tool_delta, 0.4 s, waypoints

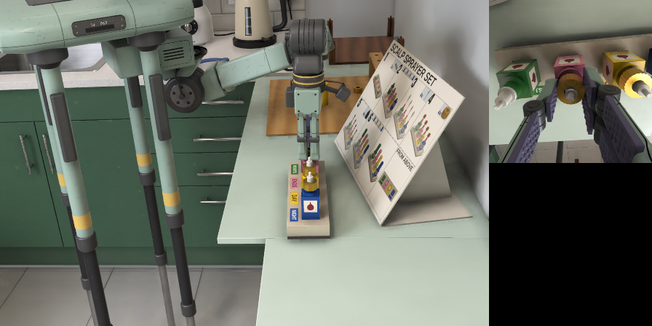R 102 567 1205, -1 100 0, -18 0 -98, 26. Base. Camera 1585, -3 44 90, 100 7 0

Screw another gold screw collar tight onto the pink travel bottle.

R500500501500500609474
